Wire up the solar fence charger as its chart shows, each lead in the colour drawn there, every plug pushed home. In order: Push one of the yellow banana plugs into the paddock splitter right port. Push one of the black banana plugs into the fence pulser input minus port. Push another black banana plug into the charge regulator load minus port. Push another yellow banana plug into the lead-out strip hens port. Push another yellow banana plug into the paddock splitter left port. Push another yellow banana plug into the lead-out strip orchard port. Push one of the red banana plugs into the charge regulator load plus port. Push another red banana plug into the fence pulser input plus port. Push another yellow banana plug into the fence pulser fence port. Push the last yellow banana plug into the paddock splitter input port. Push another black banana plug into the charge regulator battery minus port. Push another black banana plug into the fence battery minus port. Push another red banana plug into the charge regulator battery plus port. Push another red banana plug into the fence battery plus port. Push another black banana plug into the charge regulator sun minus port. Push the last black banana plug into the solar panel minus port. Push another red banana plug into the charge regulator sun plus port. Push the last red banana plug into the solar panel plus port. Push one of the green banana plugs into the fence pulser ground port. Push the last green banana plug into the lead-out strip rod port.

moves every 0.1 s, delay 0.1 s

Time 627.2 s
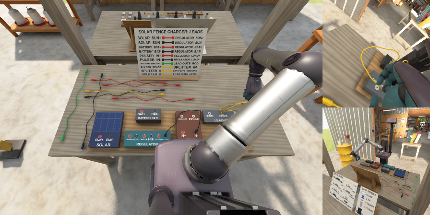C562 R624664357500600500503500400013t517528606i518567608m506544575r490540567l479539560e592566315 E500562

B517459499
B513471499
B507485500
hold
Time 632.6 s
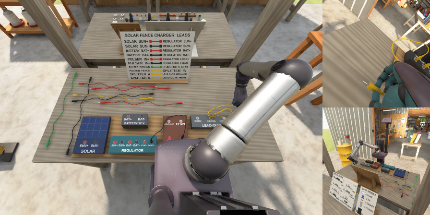C562 R619686358500600500507500400000t518536605i519557607m507544564r490541557l479540552e595577322 E500562

hold
Rm500501499r500501499l500501499
hold
Re507505495
Re512508491
R498495498502499497500
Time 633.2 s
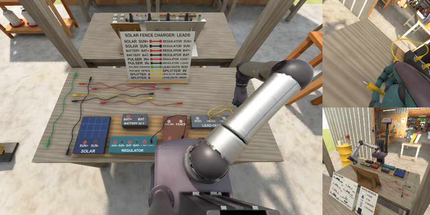C562 R619686358500600500507500400000t518536605i519557607m506545562r490542556l478542551e596578320 E500562

R497490497505497493500
R494480496511495486500
R493471495519494480500
R491466492527494477500
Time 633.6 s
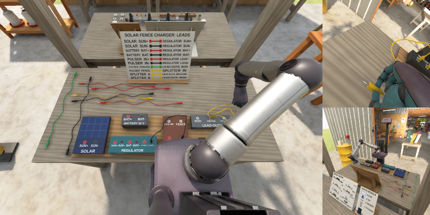C562 R618681358514598511513510401000t518536605i519557607m506545562r490542556l478542551e594568315 E500562

R491466490534496478500e472436459
R490470490539499484500e473442455
R490474490542502491500
R490477490542505499500
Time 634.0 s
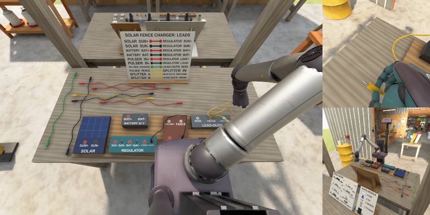C562 R617670357534579551521546414000t518536605i519557607m506545562r490542556l478542551e585548302 E500562

R490480490542507506500
R490483491537508512500
R491487492530508515500
R492489493525507515500e493489477
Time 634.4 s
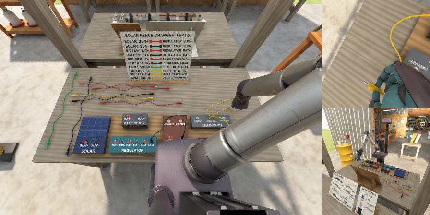C562 R614663355534553577508580441000t518536605i519557607m506545562r490542556l478542551e578538290 E500562

R492492494523507517500e498493479
R489494493521507521500e498495484
R487496491520508526500e499497488
R486497490519508531500e502499492
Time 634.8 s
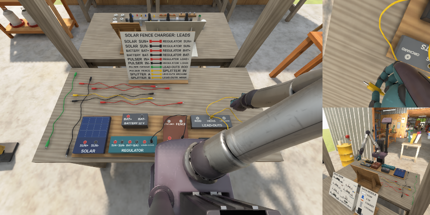C562 R610660354531540586484592464000t518536605i519557607m506545562r490542556l478542551e577536284 E500562

R485498490516507536500e507503495
R483500488512505540500
R483499487507502543500
R483499486501500544500
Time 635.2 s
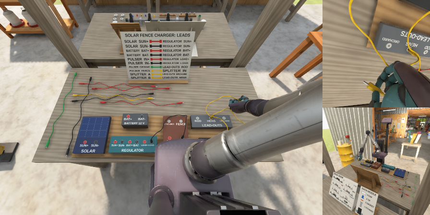C562 R604659351521536591443580481000t518536605i519557607m506545562r490542556l478542551e580537282 E500562

R482499485495496543500
R481499484489493542500
R480501483484489539500
R480505482479486536500
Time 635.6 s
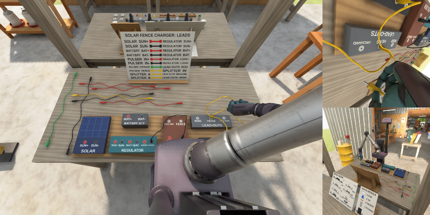C562 R597659345495549587414541471000t518536605i519557607m506545562r490542556l478542551e586543286 E500562

R483513485478485531500
R487523489480487525500
R492529494485490517500
R495528497
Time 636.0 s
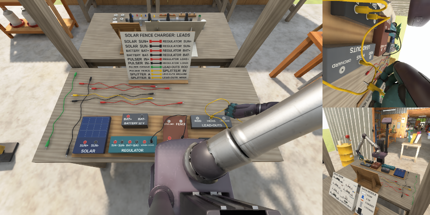C562 R591666340464561571412504453000t518536605i519557607m506545562r490542556l478542551e595554296 E500562

R498520499
R499511499499499500500
Rt503524484i505478484r500501499
hold
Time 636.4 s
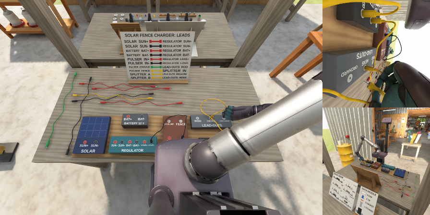C562 R590671340461562568413500451000t518536605i519557607m506545562r490542556l478542551e598559298 E500562

hold
hold
hold
hold
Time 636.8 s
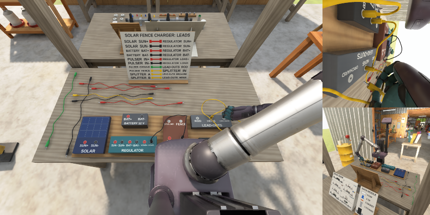C562 R590671340461562568413500450000t518536605i519557607m506545562r490543556l478542551e598559298 E500562

R496506502
R493513503
R492518504e508513504
R495518502
R497514500
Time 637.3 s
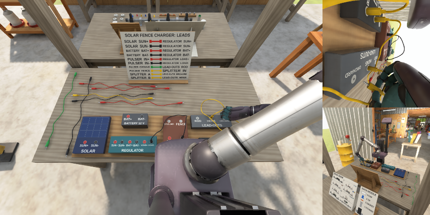C562 R588676341461562568413500450000t518536605i519557607m506545562r490543556l478542551e600563300 E500562

R499510500
R499506500
R499504500
hold
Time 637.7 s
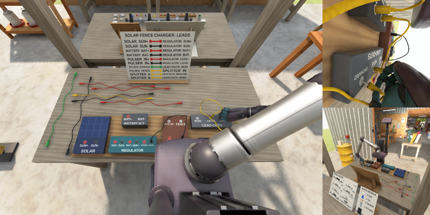C562 R588679342461562568413500450000t517536605i519557607m506545562r490543556l478542551e602565300 E500562

hold
hold
R500500498
R501500497
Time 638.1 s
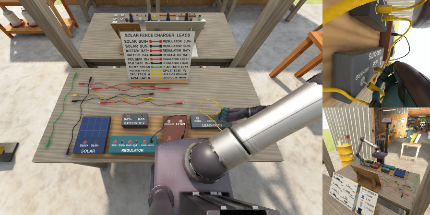C562 R588680342461562568413500450000t517536605i519557607m506545562r490543556l478542551e602565301 E500562

R503500496
R504500496
R504501497
R504500497
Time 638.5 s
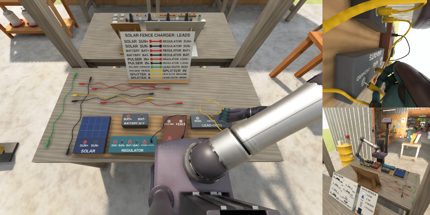C562 R589680341461562568413500451000t517536605i519557607m506545562r490543556l478542551e602565300 E500562

R505500494
R506499492
R506499490
R506500489
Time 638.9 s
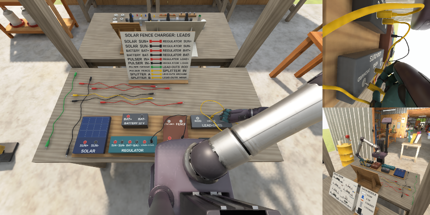C562 R591679339461562568413500450000t517537605i518558607m506545562r490543556l478542551e603565299 E500562

R505501488
R505502489
R505502491
Ri506476483
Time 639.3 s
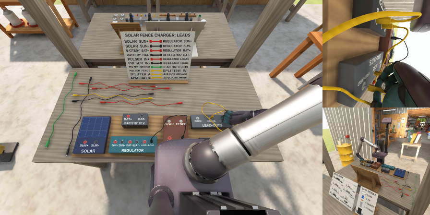C562 R592679337461561568413500450000t515537606i518558608m506545562r490543556l478542551e603565298 E500562

R503501496
hold
hold
R503501496
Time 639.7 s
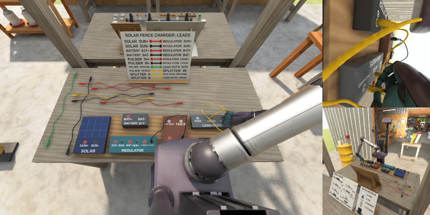C562 R592679336461561569413500450000t514537606i518558608m506545562r490543555l478542551e604565298 E500562

R504502494
R504503496t507524483i506475482
R502505498
R502506500
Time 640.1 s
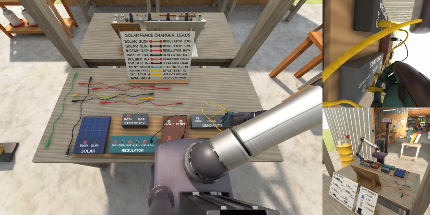C562 R592680336461561569413500450000t514538606i518558608m506545562r490543555l478542551e604566298 E500562

R501507500
R501508499
R502509498
R502509498
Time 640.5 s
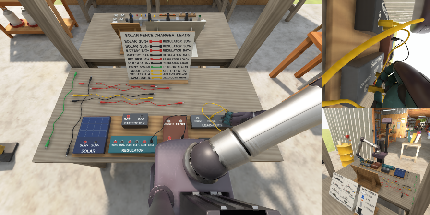C562 R592681336461561569413500450000t513538605i518558608m506545562r490543555l478542551e604566299 E500562

R502509499
R502509499
hold
hold
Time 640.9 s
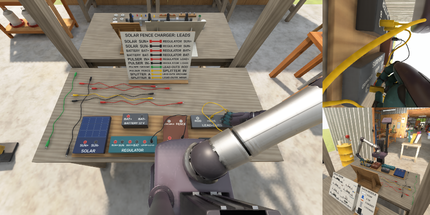C562 R592681336461561568413499450000t511538604i518558608m506545562r490543555l478542551e605567299 E500562

hold
R503508496
R504508494
hold
R502508497
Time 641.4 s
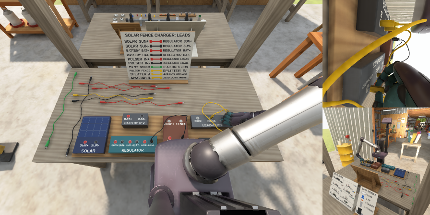C562 R592681336461561568413499450000t511538604i518558609m506545562r490543555l478542551e605567299 E500562

R500509500
R499509502
R500509501
R501509499
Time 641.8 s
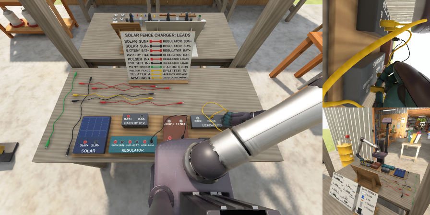C562 R592682336461562568413499450000t511539604i518558608m506545562r490543555l478542551e604567300 E500562

hold
hold
R500500500500500500500
hold
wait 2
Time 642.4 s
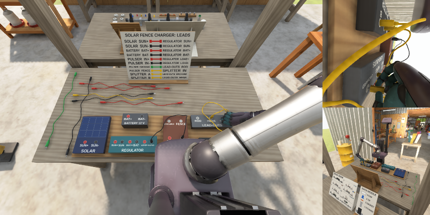C562 R592681336460562568413499450000t512538604i518558608m506545562r490543555l478542551e604567299 E500562

hold
R499500499500500500500
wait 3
R499499499500500500500
hold
hold
R499500499
Ri506475481
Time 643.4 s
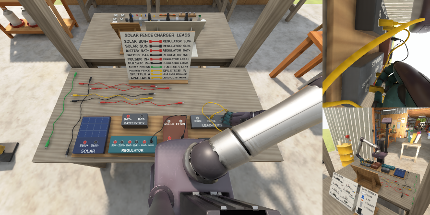C562 R591681336459561568413498450000t513538605i518557609m506545562r490543555l478542551e604567299 E500562

Rt508520488i505479485m500499502r500500502l500500501
Rt506507496i502491493m500498506r500499504l500499503
Rt505495500i500504498m500500508r500497506l500499505
Rt505492502i499507499r500498505l501498507
Rt504492502i499508500m500500506r500499504
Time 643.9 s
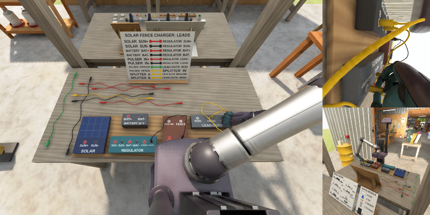C562 R591681336459561568413498450005t517533605i518561607m507545570r490540561l478540556e604567299 E500562

Rm500499505r500500504l501499503
Rt500499500i500501500m499499504r500500505
Rm499500503r499500505l500500501
R499499500501501498500r499500505
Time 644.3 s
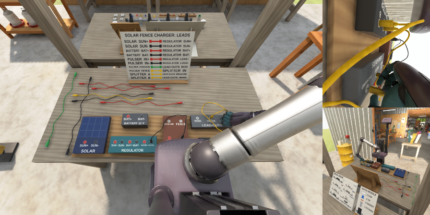C562 R592681336460561568413498450011t518529607i518565608m506543574r490540567l479539559e604567299 E500562

R500498499m500500502
R499494499
R498488499
R498486499
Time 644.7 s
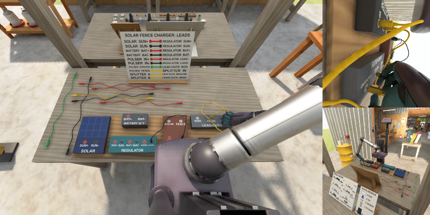C562 R592679336461561569413500451010t518529606i518565608m506543576r489540569l479539560e603565298 E500562

R498486499m500501499r501500500
R499491499r501500498
R499495499m500500499
Rr500500498
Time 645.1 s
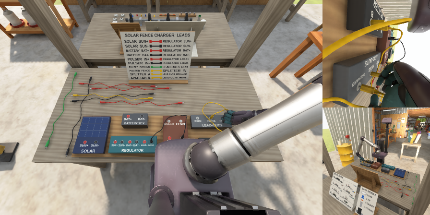C562 R592676336461562569413500451010t518529606i518565608m506544575r490540568l479539560e601562298 E500562

Rr500500498
hold
hold
Rt500505500i500495500
hold
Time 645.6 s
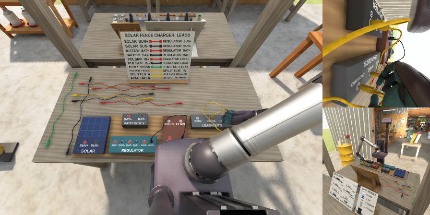C562 R591676336461562569413500451009t518530607i518564608m506543574r490540566l479539560e601562298 E500562

Ri501495500
Ri501495500
Rt500501500i501495500
Rt500502500i500495500
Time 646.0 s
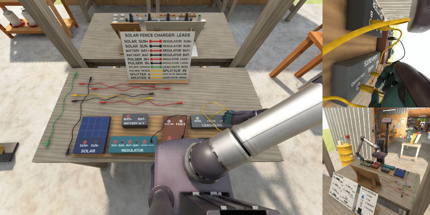C562 R591676336461562569413500451001t518534607i519557608m506543574r490540566l479539560e601562298 E500562

Rt500503500i500495500
Rt500498500i500497500
Rt501508494i502491494m500500499r500500498l500500499
Rt502518488i504484487m500500497r500500497l500500497
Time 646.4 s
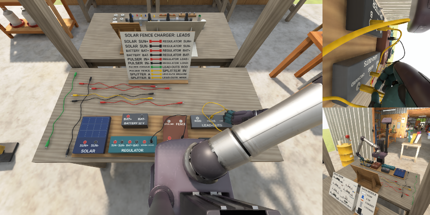C562 R591676336461562569413500451000t518534607i519555608m506543574r490540566l479539559e601562298 E500562

Rt503526483i505479482m500500497r500500497l501500497
Rt503525483m500500497r500500497
Rt504526482i506477481m500500497r500500497l501501498
Rm500500497r500500497l500500498
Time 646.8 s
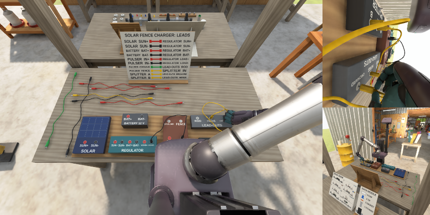C562 R591676336461562569413500451000t517535607i519555609m506543570r491540562l479540556e601562298 E500562

Ri506476480m500500497r500500497l500500498
R499503500m500500497r500500497l500500498
R499505500
R499508500m500500497r499501498l500501498
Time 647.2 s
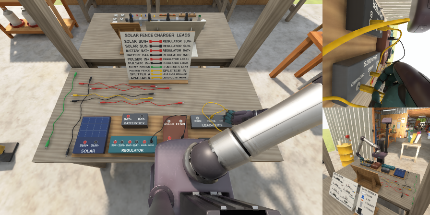C562 R592676336461561569413500451000t517535607i519555609m506543566r491540559l479540553e601562298 E500562

R499510500
R499512500
R500513500m500501499r500501499l500501499
R499512500
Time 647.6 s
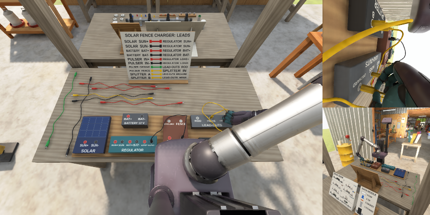C562 R592678336461562569413500451000t515535606i518555609m506544564r490541557l478541552e602564299 E500562

hold
Rm500501499r500502499l500500499
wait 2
R498507501t503514492i503486491
R498505502t500501500i500499500r500499500l500500501
R498503502t500498500i500502500
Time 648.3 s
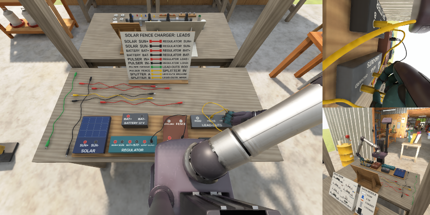C562 R592678336461562569413500451000t515535606i518556609m506545563r490543556l478542551e602564299 E500562

R497501502t501495501i500504500
Rt501490500i499512499m500499503r500499502l500500501
R498498500t501490501m500498507r500498506l500500501
Rt502497500i499506499m500498507r500500505l501497504
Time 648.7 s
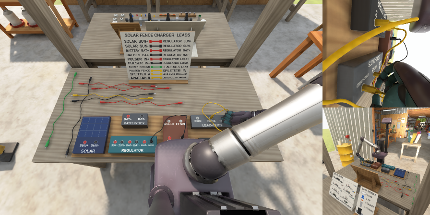C562 R591678336461562568413500451012t515527607i518564609m506544564r490541557l478542552e602564298 E500562

Rm500500506r500500503l501499503
Rm500501505r500500502l501499505
Rr500500502
Rm500500502r500500502l501499503
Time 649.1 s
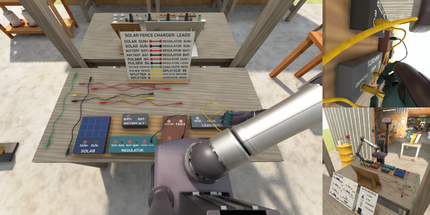C562 R591678336461562569413500451014t517526607i517568608m506544573r490541562l479540557e602564298 E500562

Rr500500502l500500502
R501497497t500499500i500501500r500500502l500500501
R503493493l500500501
R505488490
